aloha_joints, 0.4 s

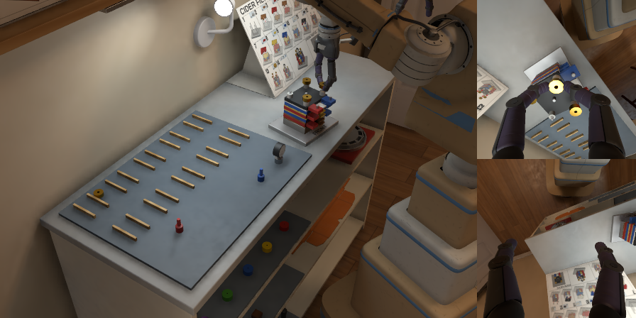R joints 132 10 -115 96 -69 38 84, 387 -134 267, 0 0 -100, 0 100 0, 126, tips 0 -74 146, 0 74 147. L joints 110 18 -112 99 -71 15 154, 396 172 140, 0 0 -100, -96 28 0, 19, tips 0 18 145, 0 -18 146. Torso joints 502. Base. Camera -542 1057 871, 66 -42 -62, -54 -84 0
[1.926, 0.318, -1.960, 1.730, -1.241, 0.268, 2.686, 0.15, 0.000, 0.018, 0.145, 0.000, -0.018, 0.146, 2.307, 0.174, -2.015, 1.668, -1.201, 0.670, 1.460, 1.00, 0.000, -0.074, 0.146, 0.000, 0.074, 0.147, 0.502, 0.000, 0.000, 0.000]

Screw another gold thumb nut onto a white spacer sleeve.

[1.913, 0.317, -1.964, 1.729, -1.235, 0.254, 2.686, 0.03, 0.000, 0.009, 0.142, 0.000, -0.004, 0.141, 2.307, 0.174, -2.016, 1.668, -1.201, 0.670, 1.460, 1.00, 0.000, -0.074, 0.146, 0.000, 0.074, 0.147, 0.502, 0.000, 0.000, 0.000]
